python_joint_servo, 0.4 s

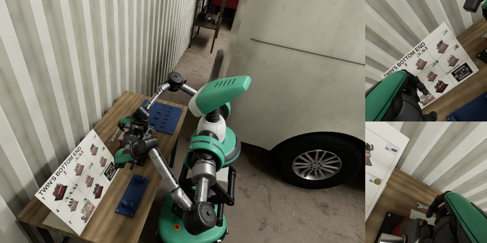R joints 115 13 -100 97 69 -88 99, 515 43 184, 0 -2 -100, 96 -26 0, 9, tips 15 30 106, 18 63 108, 6 45 63, -10 43 56, -22 42 51. L joints 103 101 -65 134 90 -81 33, 380 340 282, 0 1 -100, -100 1 0, 22, tips 15 -21 124, 15 -72 125, 6 -43 74, -10 -40 66, -21 -39 60. Torso joints 231. Base. Camera 95 935 1112, 9 -77 -63, -96 -23 14
right.servo_j([2.003, 0.228, -1.752, 1.686, 1.199, -1.536, 1.732])
right.gripper.move(0.009)
right.move_thumb(0.015, 0.030, 0.106)
right.move_index(0.018, 0.063, 0.108)
right.move_middle(0.006, 0.045, 0.063)
right.move_ring(-0.010, 0.043, 0.056)
right.move_little(-0.022, 0.042, 0.051)
left.servo_j([1.795, 1.766, -1.136, 2.341, 1.568, -1.416, 0.584])
left.gripper.move(0.022)
left.move_thumb(0.015, -0.021, 0.124)
left.move_index(0.015, -0.072, 0.125)
left.move_middle(0.006, -0.043, 0.074)
left.move_ring(-0.010, -0.040, 0.066)
left.move_little(-0.021, -0.039, 0.060)
torso.move(0.231)
base.move(0.000, 0.000, 0.000)

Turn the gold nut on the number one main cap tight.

right.servo_j([1.926, 0.495, -1.688, 1.782, 1.323, -1.017, 0.739])
right.gripper.move(0.008)
right.move_thumb(0.017, 0.030, 0.106)
right.move_index(0.018, 0.064, 0.107)
right.move_middle(0.006, 0.044, 0.072)
right.move_ring(-0.010, 0.040, 0.064)
right.move_little(-0.022, 0.040, 0.056)
left.servo_j([1.804, 1.766, -1.141, 2.342, 1.568, -1.420, 0.584])
left.move_index(0.015, -0.073, 0.125)
left.move_middle(0.006, -0.044, 0.073)
torso.move(0.230)
